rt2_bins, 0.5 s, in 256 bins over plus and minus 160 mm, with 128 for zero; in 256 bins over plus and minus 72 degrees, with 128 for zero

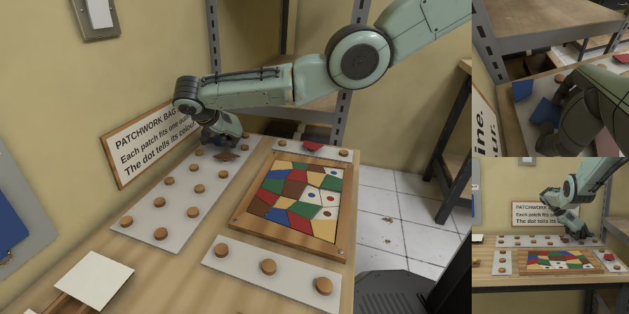R 672 -311 0, 28 -40 -87, -92 -38 -12, 19, tips 22 28 129, 23 82 130, 8 52 84, -13 48 75. Base. Camera 606 403 384, 2 -85 -53, -100 1 -4

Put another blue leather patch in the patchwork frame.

0 125 131 144 128 128 133 247 128 126 129 127 130 129 128 129 124 128 129 125 128 128 128
